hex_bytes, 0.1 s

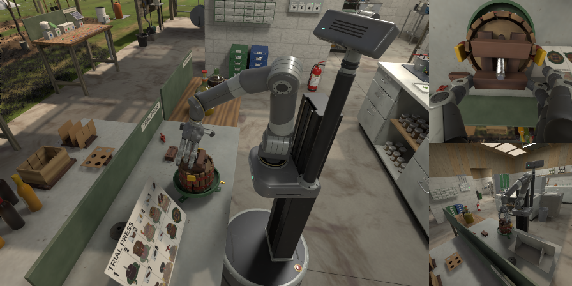R -116 771 937, -20 98 3, -15 -1 -99, 105, tips 0 -65 176, 30 94 176, 0 63 178, -30 95 176. Base. Camera 1790, 1 61 79, 100 -1 0

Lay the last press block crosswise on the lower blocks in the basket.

81D7F985B800800800692800800800800800800800800800800800800800800800
